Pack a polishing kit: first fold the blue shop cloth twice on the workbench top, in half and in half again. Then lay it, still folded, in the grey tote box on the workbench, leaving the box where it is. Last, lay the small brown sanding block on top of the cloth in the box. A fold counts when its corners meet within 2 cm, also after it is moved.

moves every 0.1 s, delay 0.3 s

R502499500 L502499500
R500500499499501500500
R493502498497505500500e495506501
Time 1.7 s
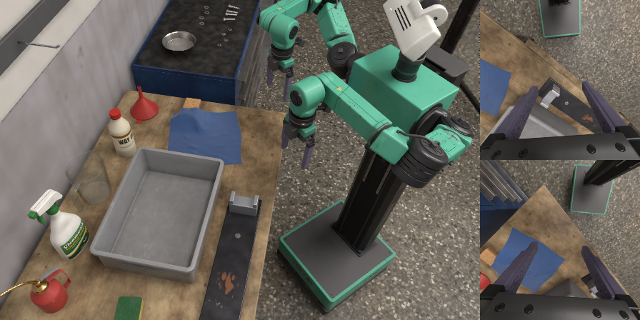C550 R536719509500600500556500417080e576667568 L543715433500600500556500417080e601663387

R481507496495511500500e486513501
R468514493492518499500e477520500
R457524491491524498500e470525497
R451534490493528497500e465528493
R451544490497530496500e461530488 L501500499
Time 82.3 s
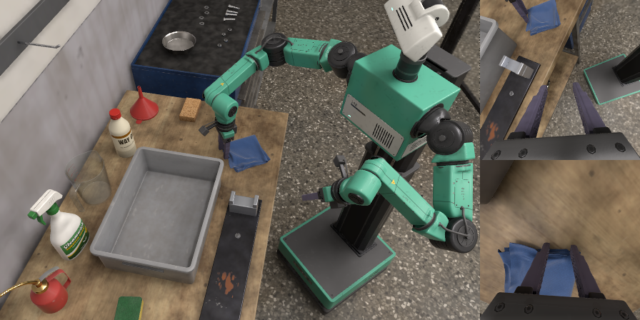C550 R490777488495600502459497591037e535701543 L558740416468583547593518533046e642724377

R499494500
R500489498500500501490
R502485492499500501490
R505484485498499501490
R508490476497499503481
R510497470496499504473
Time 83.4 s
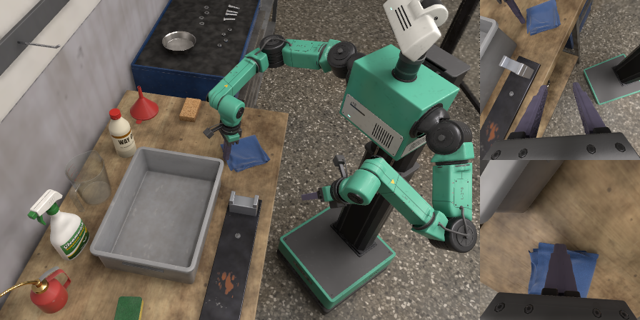C550 R493771476490599496457499590000e534701540 L557740416468583546593517533046e642724377

hold
R500507499
R500513498
R501514498
R502511499
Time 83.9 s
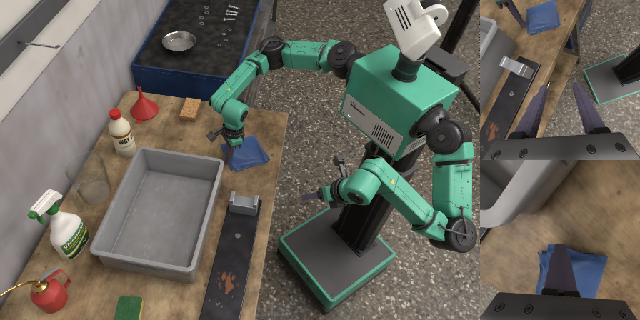C550 R494771473489599495457500590000e533702539 L557740416468583546593518533046e642724377

R501506500
R501501500
R503501499
R504501498
R506501497
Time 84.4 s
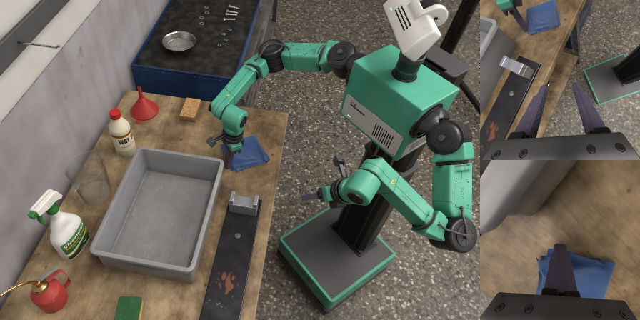C550 R494777472489599495457500590000e533704538 L557740416468583546593518533046e642724377

R507501497
R507501497
R507501497
hold
hold
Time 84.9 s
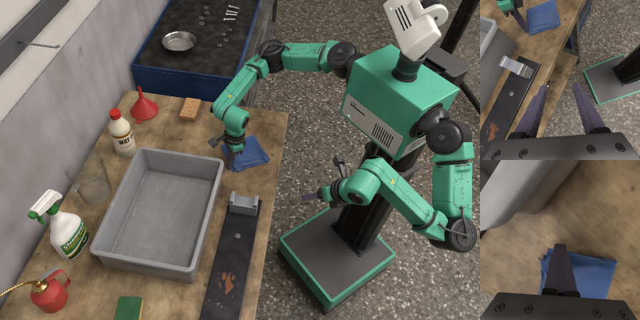C550 R495777471489599495457500590000e533704538 L557740416468583546593517533046e642724377

hold
R502499500
R502496499500499500510
R502490499500493500507
R502484500500486500509
R503484500500477500500
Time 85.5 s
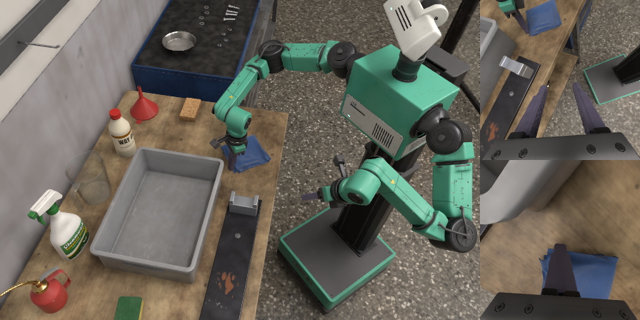C550 R497777470489599495457500590000e533704537 L557740416468583546593518533046e642724377

R504488500499470499510
R504493499499466498500
R504497499499465497506
R504499499500464497500
R504499500500463497506
